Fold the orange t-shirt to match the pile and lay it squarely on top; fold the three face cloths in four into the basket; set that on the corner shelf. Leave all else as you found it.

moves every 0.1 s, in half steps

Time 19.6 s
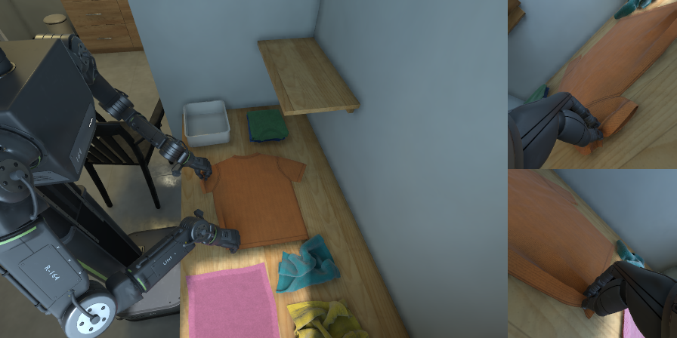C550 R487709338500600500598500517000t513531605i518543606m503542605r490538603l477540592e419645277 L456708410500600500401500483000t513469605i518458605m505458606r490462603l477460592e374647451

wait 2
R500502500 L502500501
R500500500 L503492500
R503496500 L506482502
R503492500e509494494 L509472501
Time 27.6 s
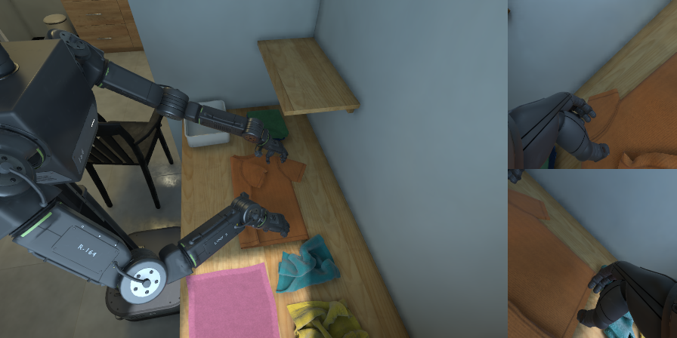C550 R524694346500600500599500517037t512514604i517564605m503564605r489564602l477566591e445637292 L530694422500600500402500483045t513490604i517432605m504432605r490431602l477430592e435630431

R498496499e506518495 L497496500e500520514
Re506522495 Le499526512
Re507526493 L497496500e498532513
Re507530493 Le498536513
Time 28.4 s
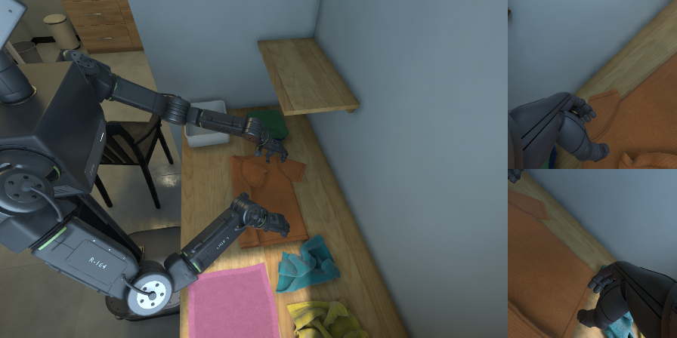C550 R524694346500600500599500517037t512514604i517564605m503564605r489564602l477566591e446647288 L530694422500600500402500483045t513490604i517432605m504432605r490431602l477430592e434642437

Re512538494 Le503542512
Re513538495 Le505540511
Re512538497 Le505540511
Re512538497 Le506540509
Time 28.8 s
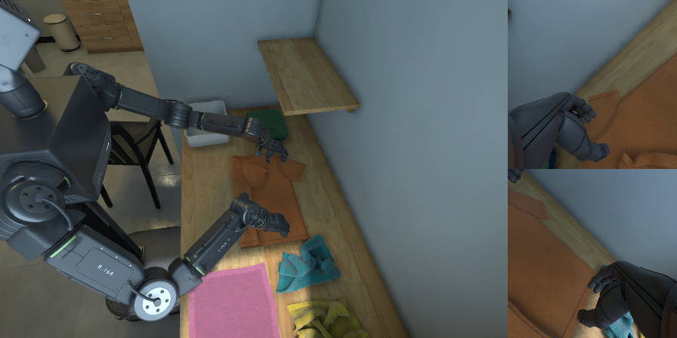C550 R524694346500600500599500517037t512514604i517564605m503564605r489564602l477566591e448654287 L530694422500600500402500483045t513490604i517432605m504432605r490431602l477430592e434650439

Re514536498 Le507538507
Re513532499 Le507532507
R497500500e513528499 Le508528506
Re510522500 L497500500e507524505
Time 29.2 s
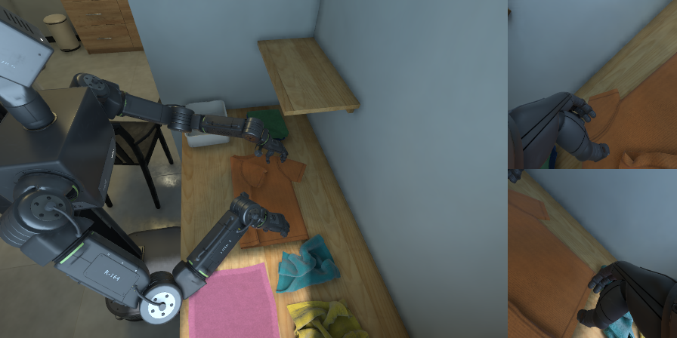C550 R524694346500600500598500517037t512514604i517564605m503564605r489564602l477566591e450660286 L530693422500600500402500483045t513490604i517432605m504432605r490431602l477430592e435656441

Re509518501 Le506520502
hold
Re505510503 Le506508499
hold
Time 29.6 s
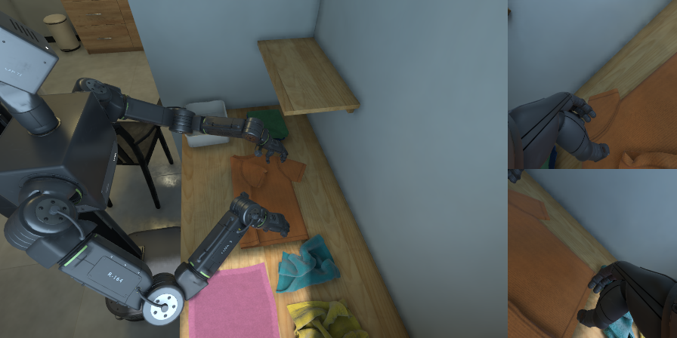C550 R524694346500600500598500517037t512514604i517564605m503564605r489564602l477566591e451663286 L530694422500600500402500483045t513490604i517432605m504432605r490431602l477430592e435659442

hold
hold
hold
B503500500
B513500500
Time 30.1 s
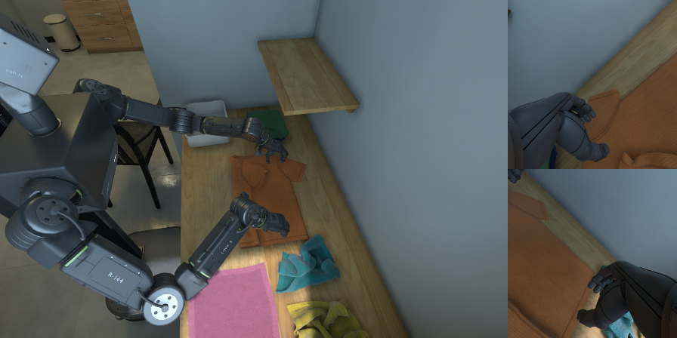C550 R524693346500600500598500517037t512514604i517564605m503564605r489564602l477566591e452663286 L530693422500600500402500483045t513490604i517432605m504432605r490431602l477430592e436660442

R500502500 L500502500 B526500500
B536500500
B539500500
B535500500
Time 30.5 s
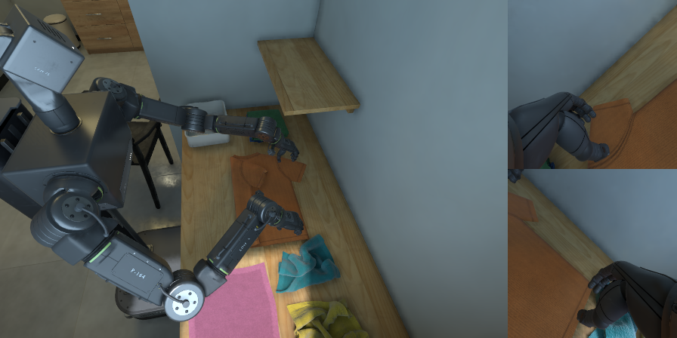C550 R536694348500600500599500517037t512514604i517564605m503564605r489564602l477566591e465663288 L542694424500600500402500483045t513490604i517432605m504432605r490431602l477430592e449659444

B525500500
B512500500
hold
hold
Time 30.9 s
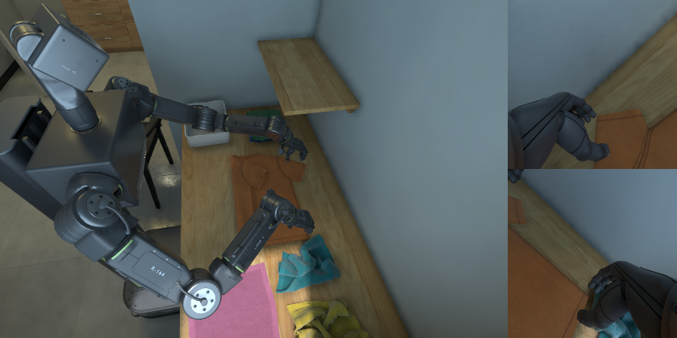C550 R545694349500600500599500517037t512515604i517564605m503564605r489564602l477566591e471663289 L550694425500600500402500483045t513490604i517432605m504432605r490431602l477430592e456660446

hold
hold
hold
hold
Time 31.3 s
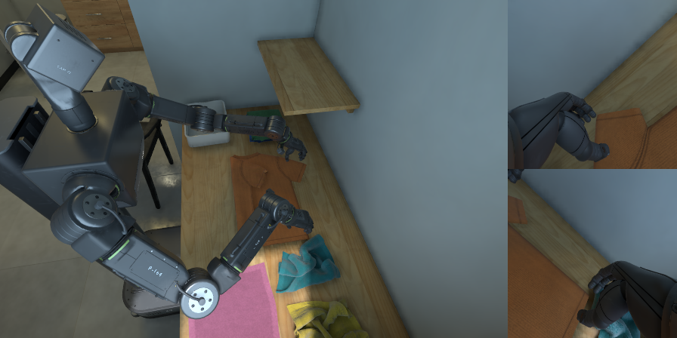C550 R544694349500600500598500517037t512515604i517564605m503564605r489564602l477566591e471663289 L550694426500600500402500483045t513490604i517432605m504432605r490431602l477430592e456660445

hold
hold
hold
hold
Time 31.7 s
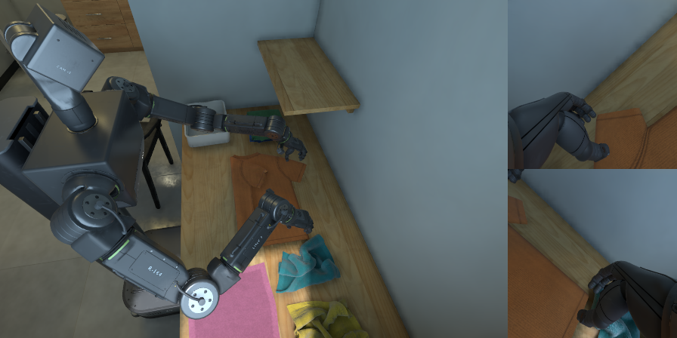C550 R544694349500600500599500517037t512515604i517564605m503564605r489564602l477566591e471663289 L550694425500600500402500483045t513490604i517432605m504432605r490431602l477430592e456660445

R502502501t500502500r500498500l500498500 L502502501
R505506503t501507499i500498500m500498499 L506506502
R508514506t500502500i500499500m500498500 L512514501
R513520509t500504500i500498500 L516520502
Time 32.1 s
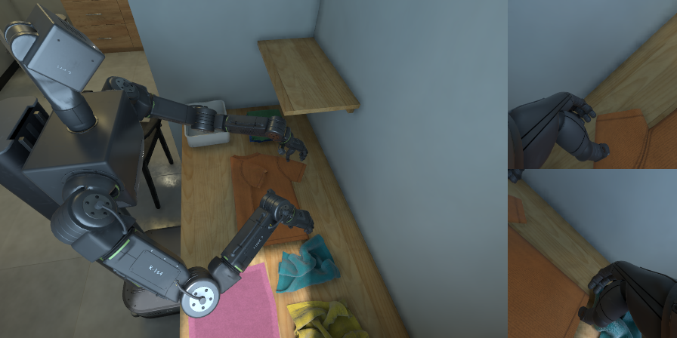C550 R545695350500600500598500517031t513519604i517562605m503563605r489562602l477564591e472663290 L551695426500600500402500483045t513490604i517432605m504432605r490431602l477430592e456659444

R516524509t500510499i500495500m500497500 L518524503
R514526508t500501500i500500501m500499500 L518526506
R511528508t500496500i500501500 L515528503
R508530506t500493501m500501500 L512530504
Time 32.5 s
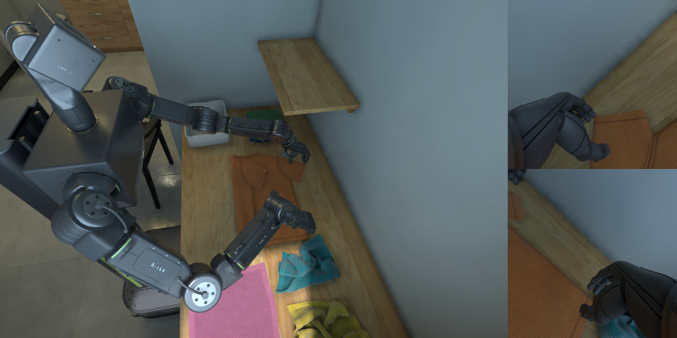C550 R548700351500600500599500517027t513521604i517561605m503561605r489562602l477564591e472664293 L555700426500600500402500483045t513490604i517432605m504432605r490431602l477430592e459658441

R507532505 L508530503
R503532502 L504532501
R500530500 L500530500
R497528500 L497530500
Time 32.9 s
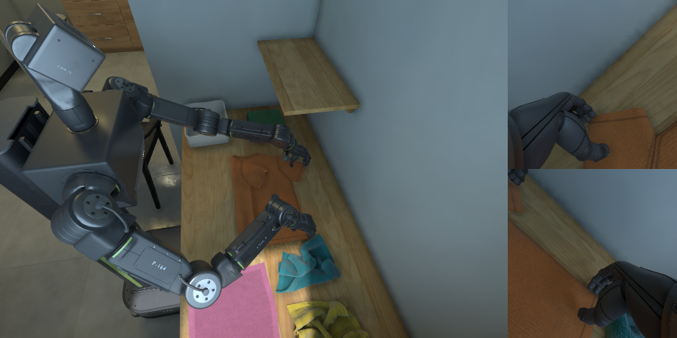C550 R549706352500600500598500517032t513517605i517562605m503562605r489562602l477564591e472666295 L556706427500600500402500483045t513490604i517432605m504432605r490431602l477430592e459658439

R497522500 L498522499
R497516500 L498518499
hold
R498504499
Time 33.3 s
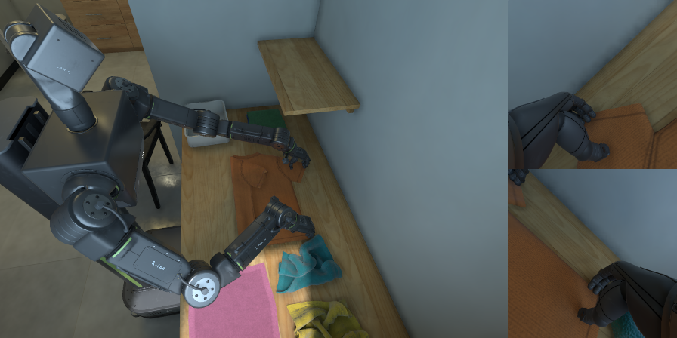C550 R549709352500600500598500517032t513517604i517562605m503562605r489562602l477564591e471666295 L557708426500600500402500483045t512490604i517432605m504432605r490431602l477430592e460659438

R500504500 Lt500499500
Li501499500
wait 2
R497504500t500503500i500498500m500498500r500497500l500497500 L496506499t500496500i500503500m500502500r500503500l500503500
R496504499t500505500i500496500m500496500r500494500l500495500 L493504500t500494500i500505500m500505500r500505500l500505500
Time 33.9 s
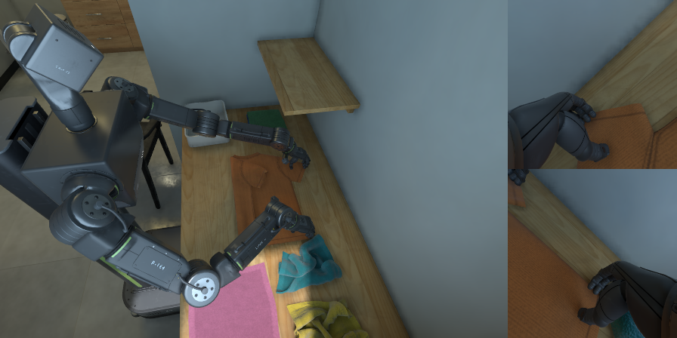C550 R549709352500600500598500517032t512517604i517561605m503561605r489561602l477563591e471666296 L556709426500600500402500483045t512490604i518432605m504432605r490432602l477431592e460659438

R493504500m500496500l500495500 L491504499r500505500l500505500
R492504497t500505500i500496500m500496500r500494500l500495500 L490506500i500505500m500505500r500505500l500505500
R494504498t500505500i500496500m500496500r500494500l500495500 L491506499t500496500i500504500m500504500r500505500l500505500
R494504498t501505500i500496500m500496500r500494500l500495500 L491506499t500496500i500504500m500504500r500505500l500505500
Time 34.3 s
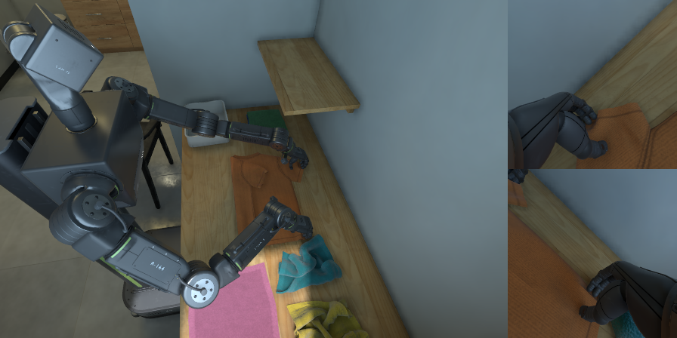C550 R548709352500600500598500517023t512521605i517556605m503556605r489553603l477557592e471667295 L555709426500600500402500483035t512485604i518437605m504438605r490439602l477438592e459659438

R494504498t500505500i500496500m500496500r500494500l500495500 L491506499t500496500i500504500m500504500r500505500l500505500
R494504498t500505499i500496500m500496500r500494500l500495500 L490506500t501496500i500504500m500504500r500505500l500505500
R494504498t500506499i500496500m500496500r500494500l500495500 L490506500t501496500i500504500m500504500r500505500l500505500
R494504498t500505500i500496500m500496500r500494499l500495500 L490506500t501496500i500504500m500504500r500505500l500505500
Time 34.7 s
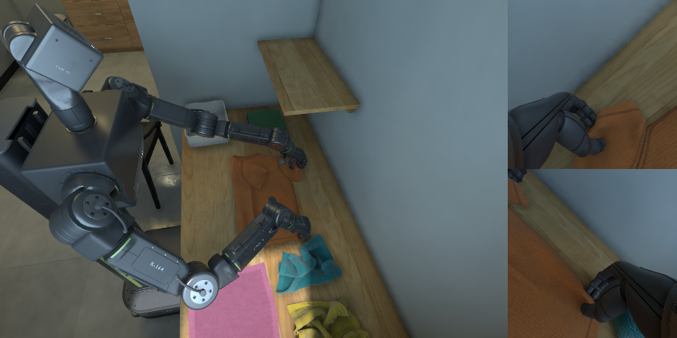C550 R547709351500600500598500517013t512526604i517552605m503551605r489546603l477550592e470667295 L554709426500600500402500483026t512481604i518441605m504442605r490445602l477444592e458660439

R494504498i500496500m500496500r500494499l500495500 L490506500t500496500i500504500m500504500r500505500l500505500
R492504497t500504500i500496500m500496500r500494500l500495500 L490506500t500496500i500504500m500504500r500505500l500505500
R494504498t500505500i500495500m500495500l500495500 L491506499t500496500i500504500m500504500r500505500l500505500
Rt500505500i500495500m500495500l500495500 L491506499t500496500i500504500m500504500r500505500l500505500
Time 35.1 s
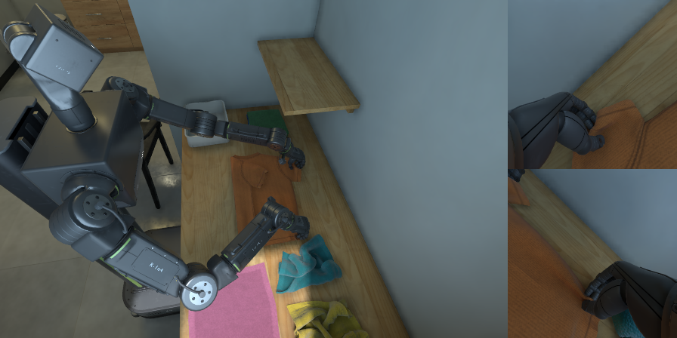C550 R546709351500600500598500517005t512530605i517548606m503547605r489539603l476544592e469667294 L553709426500600500402500483017t512476604i517445605m504447605r490451602l477450592e457661440

R496504499t500505500i500494500m500495500l500496500 L491506499t500496500i500504500m500504500r500505500l500505500
Rt500507500i500494499m500494500 L490506500t501496500i500504500m500504500r500505500l500505500
Rt500508499i500493498m500494499 Lt501496500i500504500m500504500r500505500l500505500
Rt501509497m500497498 L493506500t501495500i500504500m500504500r500505500l500505500
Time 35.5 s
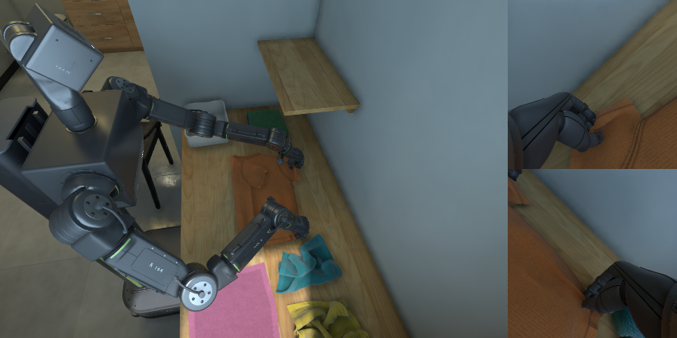C550 R546708351500600500598500517000t512531606i518544606m503543606r489538603l476540592e469667294 L552709426500600500402500483008t512472604i517450605m504452605r490457602l477456592e456662440

Rt503524490i499486494m501493496 Lt500495500i500504500m500504500r500505500
Rt505535481i498480490m501489494 Lt500495500i500504500m499504500
Rt505538478i495479489m501488494 Lt500494500i500504500m499504500
Ri494481490 Lt500493499i500504500m500505500
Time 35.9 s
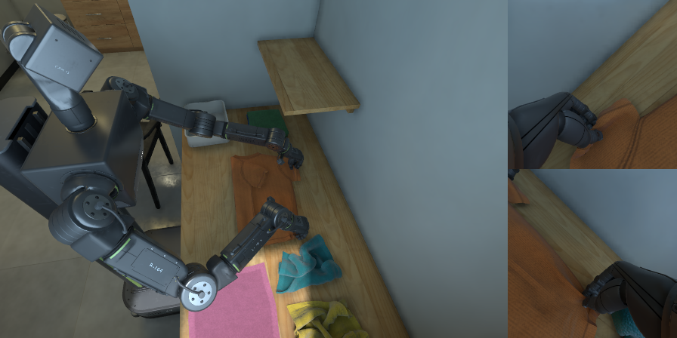C550 R546708351500600500598500517000t513533605i519542606m506543606r489538603l476540592e469667294 L552708425500600500402500483002t512469605i517454605m503456605r490462603l477460592e456662441

Ri496479490 Lt501497499i500505500m500506500
Li500506499
Li500507498m500501499
Lt501486496m501503498
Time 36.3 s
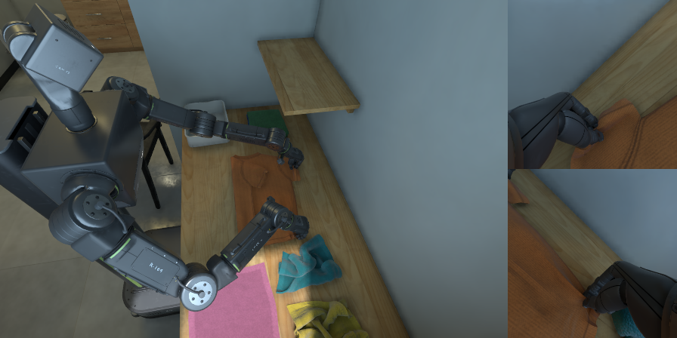C550 R546708351500600500598500517000t512533605i518542606m505542606r489538602l476540592e469667294 L552708426500600500402500483000t512471605i518457606m503459606r490462603l477460592e456662441

Lt503473489i499512495m501506496
Lt505463481i498518491m501510495
R500504497 L497502500t505461478i496519490m501512494
R498502499 L494496501
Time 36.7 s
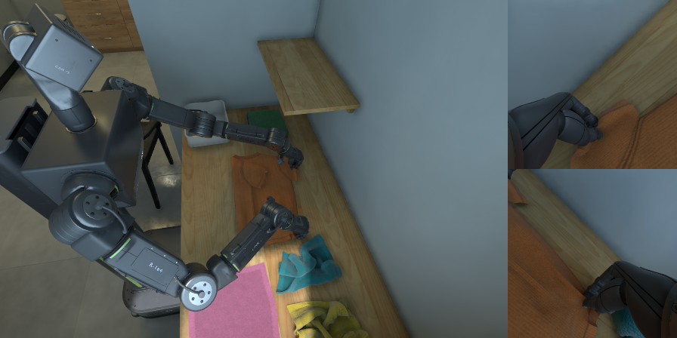C550 R546708351500600500598500517000t512533605i518542606m505542606r489538602l476540592e469667294 L552708425500600500402500483000t513468605i519457606m505458606r490462603l477460592e456662441

R497498498 L493488500i497520490
R495492497 L488478499
R492486497 L482466497
R490482497 L474456496
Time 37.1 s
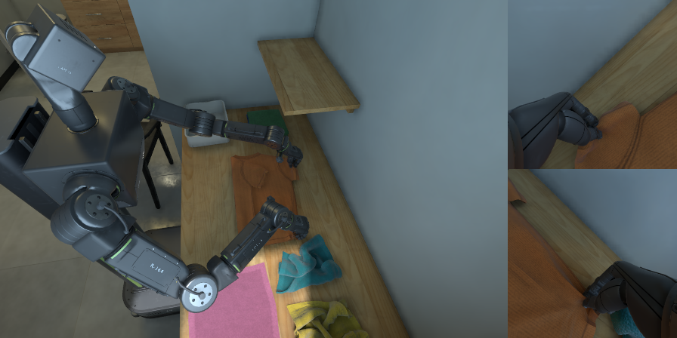C550 R546707351500600500599500517000t512533605i518542606m505542606r489538602l476540592e469667293 L550705425500600500402500483000t512468605i518456606m504458606r490462603l477460592e454663442

R487478498 L465450494
R482476497 L456450493
R481476496 L450452491
R481478496 L443458491
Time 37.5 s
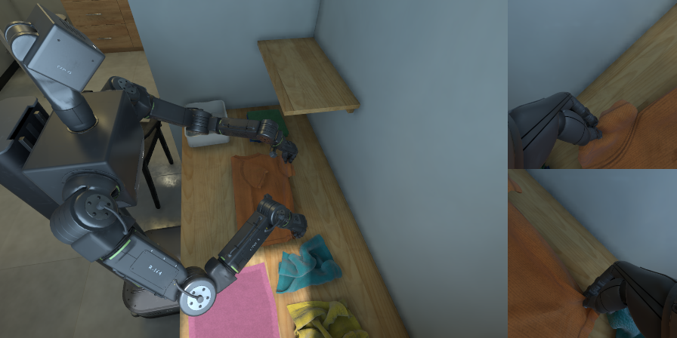C550 R543703351500600500599500517000t512533605i518542606m505542606r489538602l476540592e469667291 L542696424500600500402500483000t512467605i518456606m504458607r490462603l477460592e450665447

R479482495 L437464489e468508534
R476484495 L432470488e470498545
R475488497 L430480487e470490552
R475492497 L430490487e472484553
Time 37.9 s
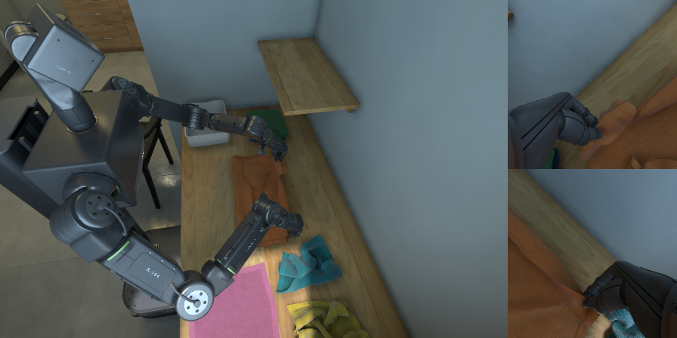C550 R539701350500600500599500517000t512533605i518542606m505542606r489538602l476540592e467667289 L531691422501600500402501483000t512467605i518456606m504458607r490462603l477460592e445665455

R476494495 L432500488e471482551
R476498495 L432508488e471484548
R478502496 L437516489e473484542
R480506498 L442524488e475486539
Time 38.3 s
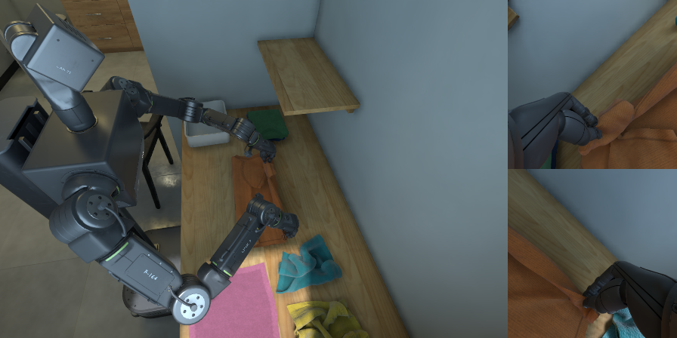C550 R535701349500600500599500517000t512533605i518542606m505542606r489538602l476540592e465668287 L520693420501600501402501483000t512467605i518456606m504458607r490462603l477460592e439662463

R482510497 L450532491e480486532
R485512497 L459536493e481492523
R488512496 L467536494
R491512496 L476532495
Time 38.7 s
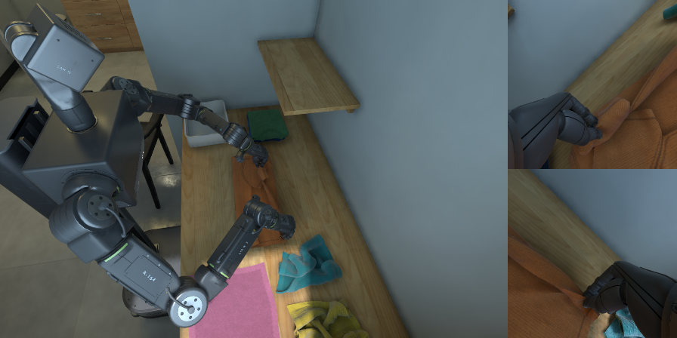C550 R533703349500600500599500517000t512533605i518542606m505542606r489538602l476540592e464669285 L514698419500600500402500483000t512467605i518456606m504458607r490462603l477460592e436661468

R494510498 L483528496
R496506499 L490520497
R497504500 L494514501
L497506500
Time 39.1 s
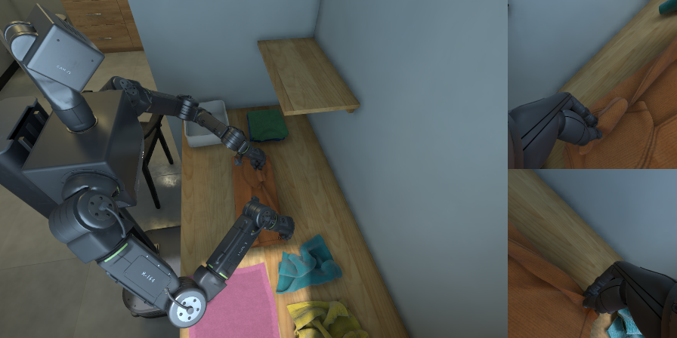C550 R533704349500600500599500517000t512533605i518542606m505542606r489538602l476540592e463669285 L512703419500600500402500483000t512467605i518456606m504458607r490462603l477460592e434662468

hold
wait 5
R498500499t505536479i497480490m500489494 L500500500t505465480i498520490m500512493r500499500
Rt503523488i498491495m499498497r499507501l498506501 L498502499t503478490i499509496m499502497r499493501l498494501
R498502499t501498498i499510500m500510500r499516501l498519502 L498504499t501504499i500490500m499487500r498480501l497483502
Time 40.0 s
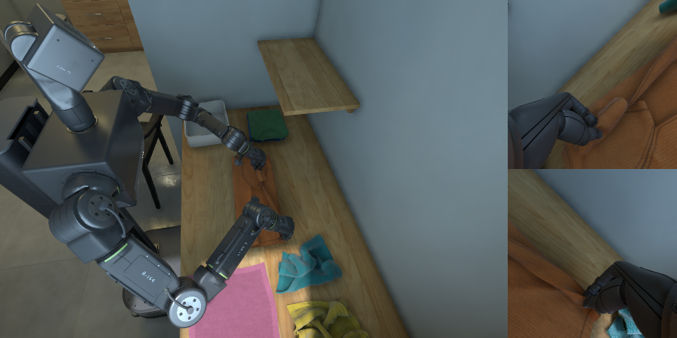C550 R533705349500600500599500517000t511533605i518542606m502542606r489538603l476540592e463669285 L512703419500600500402500483000t512467605i518456606m504458606r490461603l477460592e434663468

R498504499t501481500i500518500m500519501r499522500l500524500 L498506499t500521500i500480500m500476499r499471501l500473500
R497506500t502476501i500519500m501521500r500521500l502519499 L498506499t501526500i499478499m501477499r500481499
R497506500t501480500i500517499r501512499 L497506500t500520500i499483499r502492498l503487498
R497504500t500492499i500508499m501506499r501506499l502505499 L496506499t500508499i500493499m500495499r501495499l502495499
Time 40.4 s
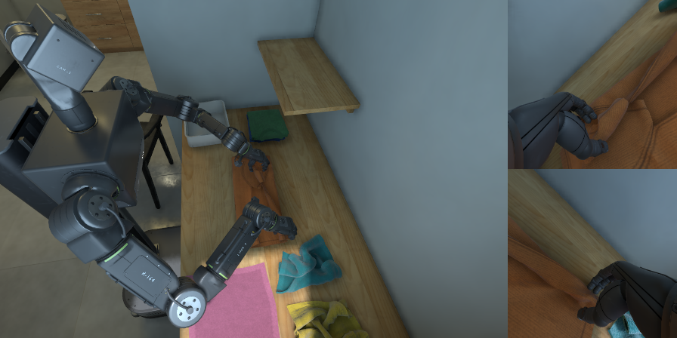C550 R533706349500600500599500517038t513514605i517563606m503564606r488564603l476565592e463670285 L512704419500600500402500483043t513489605i517434606m504433605r489436603l476432592e433663467

Rt500499500i500502500 L494504498t500501500m500499500
R494502498 L491502499r500497500
R488502496 L485502497
R481502496 L480500498
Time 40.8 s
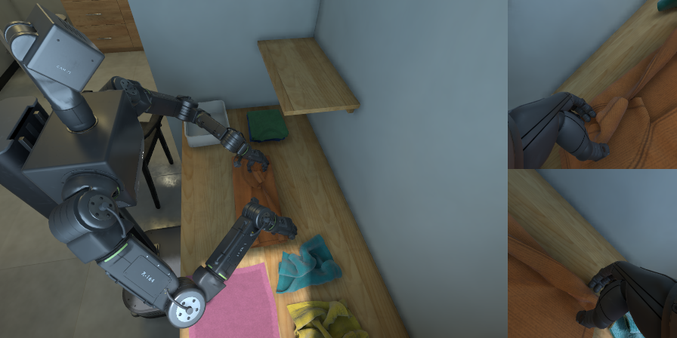C550 R532706349500600500598500517041t513513605i517566605m504566605r489566602l477568592e462670285 L511705418500600500402500483045t513490605i518432605m504432605r489432602l477430592e433663468

R476500495 L474500496
R472498495e492498484 L472500495
R470498493 L469500492
R467500494 L466498493
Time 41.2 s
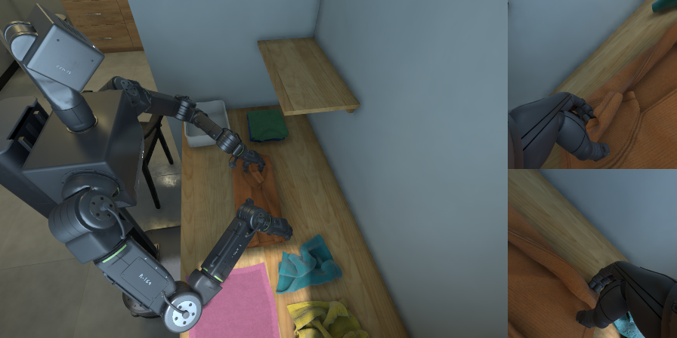C550 R528706348500600500598500517040t513513605i517566606m504566605r489566602l477568592e460670282 L506705418500600500402500483045t513490605i518432605m504432605r489432602l477430592e430664469

R465498494 L465498494
R462496495 L462496495
R462494495 L462496495
R464494496 L463494493500502500500
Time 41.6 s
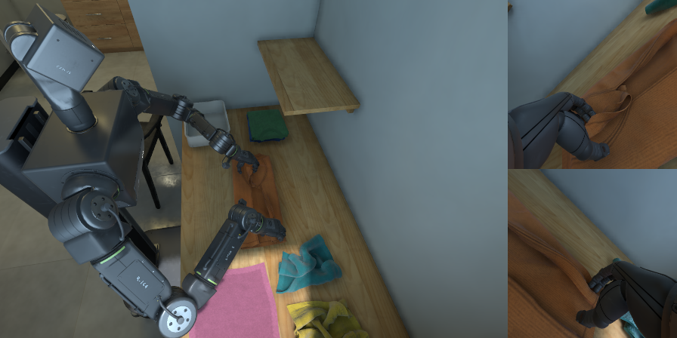C550 R522706347500600500599500517040t513513605i517566606m504566605r489566602l477568592e457671279 L501705417500600500402500483045t513490605i518432605m504432605r489432602l477430592e426664470

R468492497500496500500 L465492494500504500500
R473486500500490500500 L467486498500510500500
R475476504500482500500 L470480501500518500500e486476527
R479466509500478500500 L475472504500522500500
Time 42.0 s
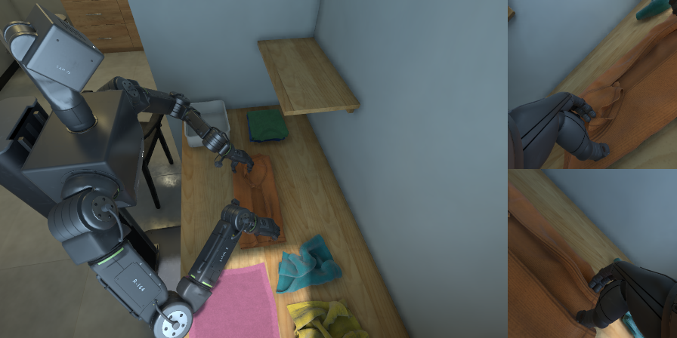C550 R516704347500600500598500522040t513513605i517565606m504566605r489566602l477568592e455670277 L494703416500600500401500488045t513490605i518432605m504432605r489432602l477430592e423663473

R482460512500478500500e520472482 L478468506500522500500
R486458512500482500500e530464482 L480468508500518500500
R489462512500486500500e534460483 L483470507500516500500
R491468509502488501500e529464487 L488476506499512502500
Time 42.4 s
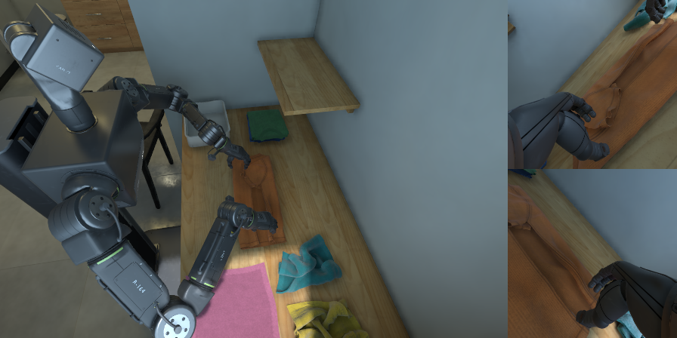C550 R514697349501600500594499533040t513513605i517565606m504566605r489566602l477568592e459665274 L491698418500600500400500500045t513490605i518432605m504432605r490432602l477430592e421657478

R493476507e521472491 L491482506499508502500
R495484504502494501500 L495488504
L497494500500502500500
hold
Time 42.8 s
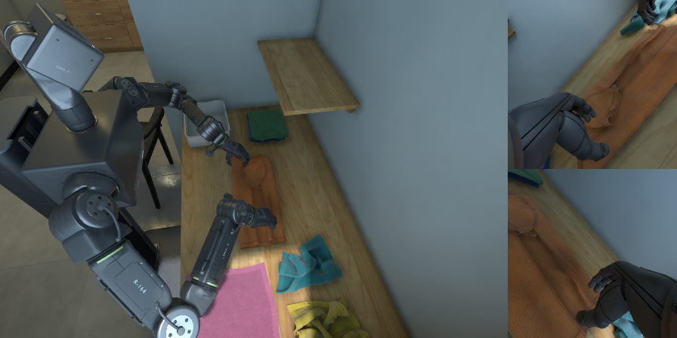C550 R513694350500600500593500537040t513513605i517565606m504566605r489566602l477568592e462661272 L490695418500600500400500504045t513490605i518432605m504432605r490432602l477430592e420655480

hold
B500500501
B500500511
B500500528
B500500543
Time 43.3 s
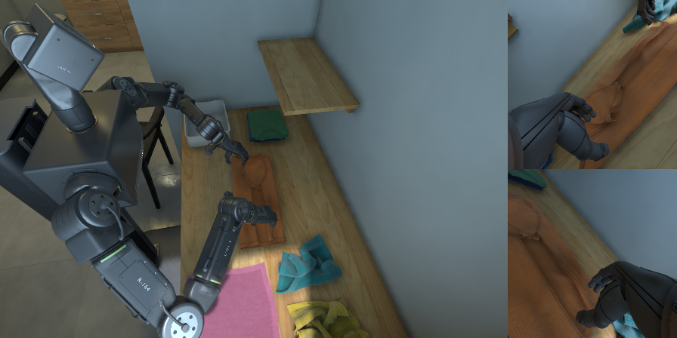C550 R514694355500600501591500541040t513513605i517565606m504566605r489566602l477568592e465661275 L488695422500600500400500500045t513490605i518432605m504432605r490432602l477430592e416655481

B500500548
B500500542
B500500526
hold
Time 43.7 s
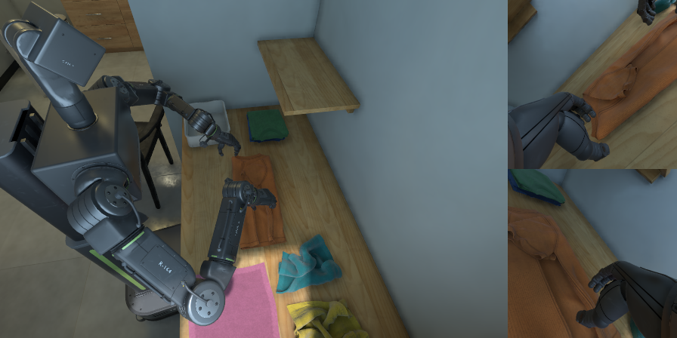C550 R514694370500600500586500551040t513513605i517565606m504566605r489566602l477568592e475661284 L480695433500600500401500488045t513490605i518432605m504432605r490432602l477430592e402655483

hold
hold
hold
L497498500
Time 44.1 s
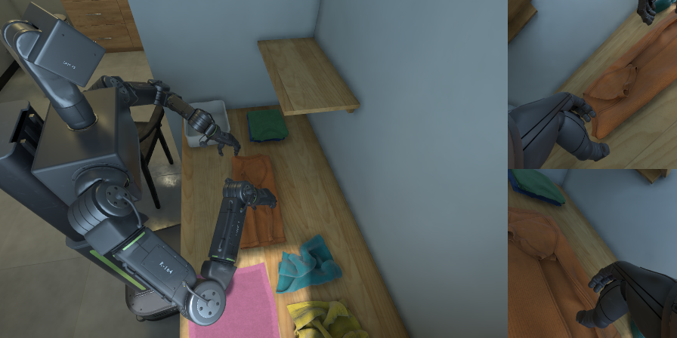C550 R514694369500600501586500551040t513513605i517565606m504566605r489566602l477568592e475661284 L480695433500600500401500488045t513490605i518432605m504432605r490432602l477430592e402655483

hold
hold
hold
R500498507500496500500 L498498499500504500500t500498500i500501500r500502500l500502500
R500498517500494500500e515492510 L500498500500508500500t500490499i500505500m500502500
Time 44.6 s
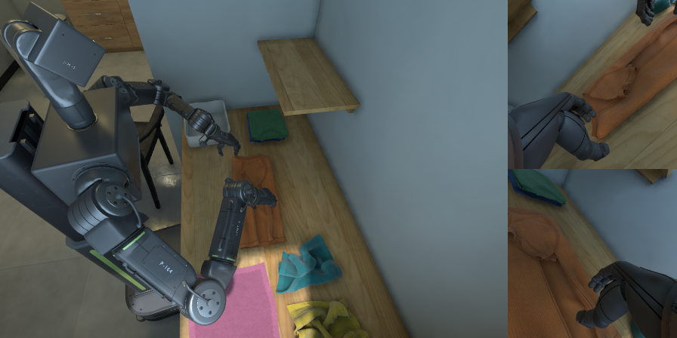C550 R514694370500600500585500552040t513513605i517565606m504566605r489566602l477568592e475661284 L480695433500600500401500489044t513489605i518432605m504432605r490433602l477431592e402655483

R502498528500488500500e523486516 L502500501500512500500t500498500i500501500m499500500
R503500537500486500500e525486523 L503500500500516500500t500491499i500505500m500503500
R505500545500482500500 L503500500500520500500t500503500i500499500m500502500
R506500553500478500500 L503498500500524500500i500499500
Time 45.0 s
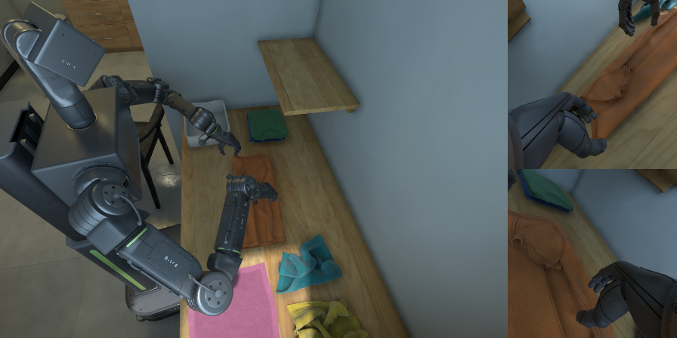C550 R515694377500600500580500560040t513513605i517565606m504566605r489566602l477568592e479659288 L481695433500600500400500499036t513483604i518435605m504434605r490433602l477432592e401653484

R507498562501472498500 L504500501500528500500
R507498569501470498500 L504500501498532499500
R507500576501468498500 L504500501498536499500
R507500579500466500500 L506500499498538499500
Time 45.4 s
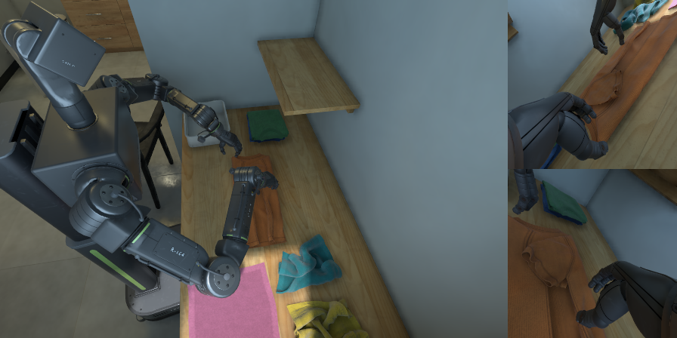C550 R516694389500600500568500573040t513513605i517565606m504566605r489566602l477568592e483659297 L482695433500600500402500519040t513487604i518434605m504434605r490433602l477432592e401650486

R507502579500464500500 L507502500501538498500
R507502576502464501500 L507502500500538500500
R505502575503464500500 L507502500500540500500
R505500572503464500500 L506502499500540500500
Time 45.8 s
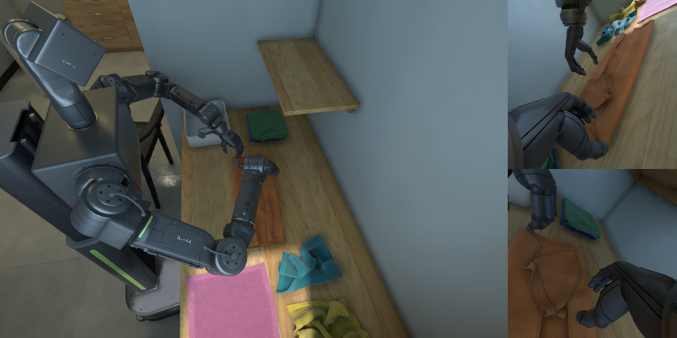C550 R518695403499600500550500587040t513513605i517565606m504566605r489566602l477568592e487658309 L483696434500600500409500542040t513487604i518434605m504434605r490433602l477432592e402647487

R504502570501464498500 L507502497498540499500
R504502570501464498500 L506504499498538499500
R504504567501466498500 L507504497500538500500
R501506567500468500500 L507504497500538500500
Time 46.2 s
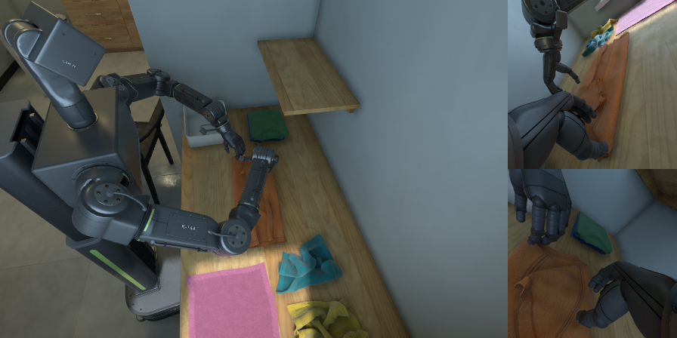C550 R519696416500600500530500595040t513513605i517565606m504566605r489566602l477568592e490656321 L485697433500600500422500562040t513487604i518434605m504434605r490433602l477432592e404646488

R503508568500474500500 L507506497500538500500
R500512572500478500500 L507508497500538500500
R500516572501480498500 L508512499500538500500
R500520569501480498500 L508514499501538498500
